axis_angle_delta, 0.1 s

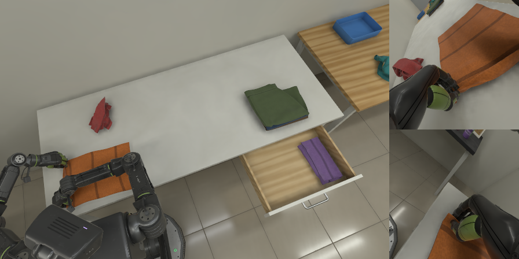R 304 210 815, -2 -3 -100, -5 100 -3, 0, tips 15 49 119, 17 62 125, 3 61 125, -13 57 122, -27 58 109. L 522 222 817, 0 -4 -100, -4 100 -4, 0, tips 18 -47 120, 21 -61 126, 4 -55 124, -12 -53 122, -28 -55 110. Base. Camera -84 -364 2066, 41 -13 -90, -33 -94 -2

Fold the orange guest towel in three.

right position: 0.0 -0.2 -0.3; rotation: -0.99 -0.08 -0.13 0.6; thumb: 0.5 2.4 -1.4; index: 0.2 -2.2 -0.9; middle: 0.1 -1.2 -0.5; ring: 0.0 -0.1 0.0; little: 0.0 0.0 0.0
left position: -0.1 0.0 -0.3; rotation: 0.85 0.52 -0.11 0.3; thumb: 0.2 -2.9 -1.7; index: -0.1 2.5 -1.1; middle: 0.0 0.9 -0.4; little: 0.1 0.1 0.0
base: 0.0 0.0 0.0
